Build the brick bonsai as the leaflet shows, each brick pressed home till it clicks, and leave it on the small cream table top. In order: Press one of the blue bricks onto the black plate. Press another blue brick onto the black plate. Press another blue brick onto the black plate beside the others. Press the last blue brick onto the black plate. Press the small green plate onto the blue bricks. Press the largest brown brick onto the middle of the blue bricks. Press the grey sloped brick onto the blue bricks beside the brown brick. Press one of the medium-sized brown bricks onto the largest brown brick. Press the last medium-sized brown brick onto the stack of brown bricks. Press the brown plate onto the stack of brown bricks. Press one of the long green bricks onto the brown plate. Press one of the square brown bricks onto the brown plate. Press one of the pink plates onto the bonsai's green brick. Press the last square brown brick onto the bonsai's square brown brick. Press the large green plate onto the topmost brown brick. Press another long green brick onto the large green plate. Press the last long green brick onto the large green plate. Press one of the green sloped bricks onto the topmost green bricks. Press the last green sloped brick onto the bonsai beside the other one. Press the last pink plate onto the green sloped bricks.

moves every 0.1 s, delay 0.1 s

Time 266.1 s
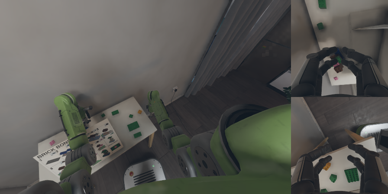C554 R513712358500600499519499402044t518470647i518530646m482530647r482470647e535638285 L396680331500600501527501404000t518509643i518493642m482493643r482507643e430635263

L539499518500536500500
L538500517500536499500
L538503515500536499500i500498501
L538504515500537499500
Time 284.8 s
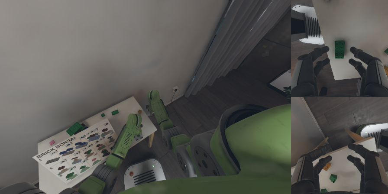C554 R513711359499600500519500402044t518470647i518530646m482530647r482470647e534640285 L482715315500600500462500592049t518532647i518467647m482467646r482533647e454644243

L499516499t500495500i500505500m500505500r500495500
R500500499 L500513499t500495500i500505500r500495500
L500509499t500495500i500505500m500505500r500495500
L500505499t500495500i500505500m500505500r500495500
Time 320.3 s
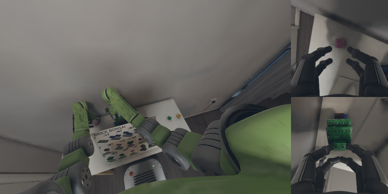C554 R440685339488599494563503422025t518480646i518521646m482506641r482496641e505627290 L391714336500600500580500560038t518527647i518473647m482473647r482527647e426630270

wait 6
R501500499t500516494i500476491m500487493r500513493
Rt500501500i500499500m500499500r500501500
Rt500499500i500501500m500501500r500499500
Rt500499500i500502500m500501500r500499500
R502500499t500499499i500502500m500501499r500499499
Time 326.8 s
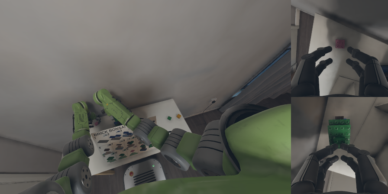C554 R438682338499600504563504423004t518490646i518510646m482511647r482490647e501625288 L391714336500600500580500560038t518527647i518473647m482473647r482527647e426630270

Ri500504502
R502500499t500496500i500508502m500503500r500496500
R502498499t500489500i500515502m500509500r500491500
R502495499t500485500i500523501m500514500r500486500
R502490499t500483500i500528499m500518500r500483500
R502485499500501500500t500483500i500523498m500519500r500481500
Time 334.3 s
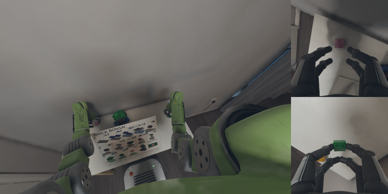C554 R550706356500600500415500552025t518481646i518521646m482505641r482495641e545644279 L391713336500600500580500560038t518527647i518473647m482473647r482527647e425630270

R451459496500505501500 L500500499
R447464496499506500500
R444470495499506500500
R441473495499506501500
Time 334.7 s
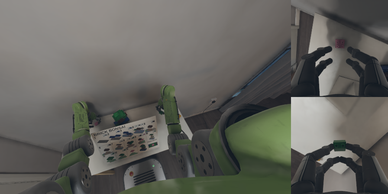C554 R529690354500600500419500559025t518481646i518521646m482505641r482495641e540643279 L391714336500600500580500560038t518527647i518473647m482473647r482527647e426630271

R440476495499505501500
R439478495499505501500
R440481494499505501500
R439482495500506501500
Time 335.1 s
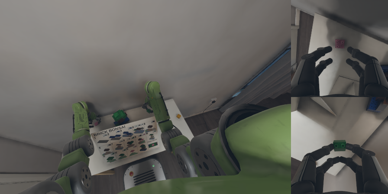C554 R503681352500600499424501565025t518481646i518521646m482505641r482495641e531640284 L391714336500600500580500560038t518527647i518473647m482473647r482527647e426630270

R439484495500506501500
R438485494500506501500
R439487494500506501500
R440490494500506501500
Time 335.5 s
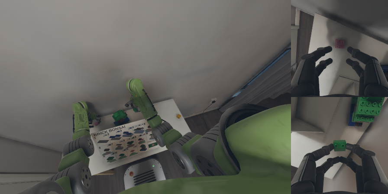C554 R477675350500600499431501572025t518481646i518521646m482505641r482495641e519635290 L391714336500600500580500560038t518527647i518473647m482473647r482527647e426630270

R446494495500505501500
R453497496500505501500
R465502496500504501500
R476505497500503501500
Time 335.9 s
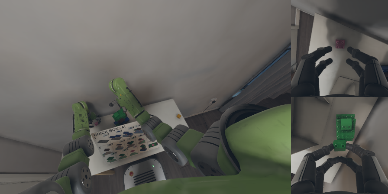C554 R456674349500600499436501577025t518481646i518521646m482505641r482495641e508629294 L391714336500600500580500560038t518527647i518473647m482473647r482527647e426630270

R487508498
R495508499
R500506500
R501504500
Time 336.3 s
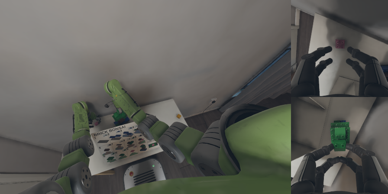C554 R452678348500600498437501578025t518481646i518521646m482505641r482495641e505628295 L391714336500600500580500560038t518527647i518473647m482473647r482527647e426630270

hold
hold
hold
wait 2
R503499499
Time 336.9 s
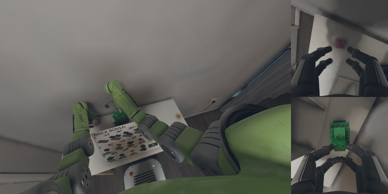C554 R452678349499600499437501578025t518481646i518521646m482505641r482495641e506628295 L391714336500600500580500560038t518527647i518473647m482473647r482527647e426630270

hold
hold
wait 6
R501500500
R501500501501499501500
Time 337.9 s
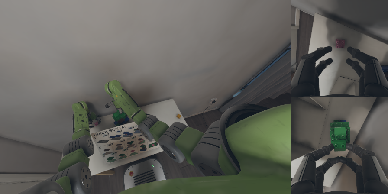C554 R452678349499600499437501578025t518481646i518521646m482505641r482495641e506628295 L391714336500600500580500560038t518527647i518473647m482473647r482527647e426630270

R501502501
R501504500
R502504500
R502504499t500530485
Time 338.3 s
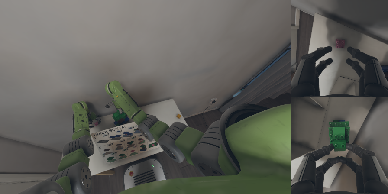C554 R452680349499600499436500577025t518481646i518521646m482505641r482495641e506629294 L391714336500600500580500560038t518527647i518473647m482473647r482527647e426630270

R501505499
R500505498
R500504499
R501504499
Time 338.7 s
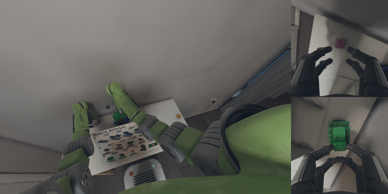C554 R452682349499600499436500577025t518481646i518521646m482505641r482495641e506629294 L391714336500600500580500560038t518527647i518473647m482473647r482527647e426630270

R502505499
R502505499
R502505499
R502505498
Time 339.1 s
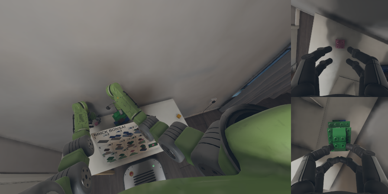C554 R451684349498600500436499577025t518481646i518521646m482505641r482495641e506629294 L391714336500600500580500560038t518527647i518473647m482473647r482527647e426630270

R503506498
R504508498
R504510497
R504511497
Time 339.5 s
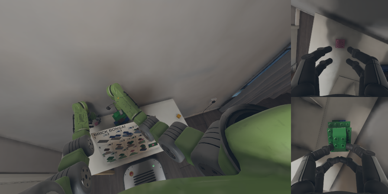C554 R452685349498600500436499577025t518481646i518521646m482505641r482495641e507630294 L391714337500600500580500560038t518527647i518473647m482473647r482527647e426630271

R505512496
R505514495
R506516495
R506518495
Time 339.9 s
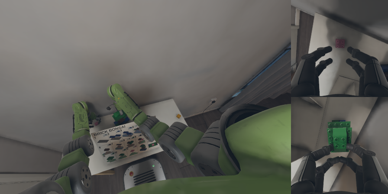C554 R451686350496600500436498577024t518482645i518523646m482505641r482495641e507630295 L391714337500600500580500560038t518527647i518473647m482473647r482527647e426630272

R506519495
R500500501500500500500
hold
hold
